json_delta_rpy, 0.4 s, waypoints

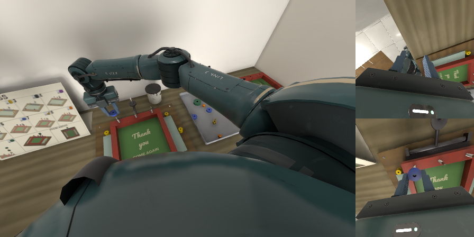R 552 38 945, 1 -1 -100, -15 -99 1, 33. L 318 351 1036, -1 0 -100, 71 -71 -1, 45. Base. Head -31 53. Camera 93 -38 1365, 52 -31 -80, -51 -86 0

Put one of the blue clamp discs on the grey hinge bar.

{"right": {"position": {"x": -3.2, "y": 1.8, "z": -31.3}, "rotation": {"roll": -0.1, "pitch": -0.1, "yaw": 0.0}, "grip": 0.00}, "left": {"position": {"x": 0.1, "y": 0.0, "z": 0.0}}, "base": {"forward": -0.1, "left": 0.0, "turn_left": 0.0}}
